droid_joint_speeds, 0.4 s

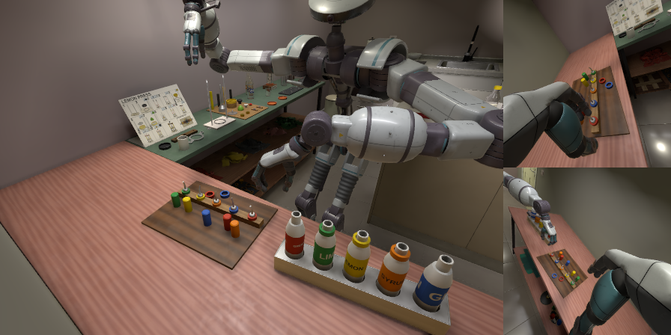R joints 96 73 -31 114 105 -95 2, 539 -363 516, 0 0 -100, 74 68 0, 119, tips 21 -14 152, 30 130 154, 6 130 155. L joints 94 63 -77 121 79 -55 6, 621 165 170, 0 -1 -100, -62 79 0, 49, tips 21 -23 153, 33 -93 155, 9 -92 154. Torso joints 491. Base. Camera 1130 661 677, -55 -66 -52, -75 66 -4

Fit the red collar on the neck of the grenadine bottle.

[0.01, 0.00, 0.00, 0.00, 0.00, -0.01, 0.00, 0.00, 0.000, 0.000, 0.000, 0.000, 0.000, 0.000, 0.000, 0.000, 0.000, 0.01, -0.51, -0.09, -0.24, 0.00, -0.01, -0.22, 0.58, 0.000, 0.000, 0.000, 0.000, 0.000, 0.000, 0.000, 0.000, 0.000, -0.002, 0.000, 0.000, 0.000]
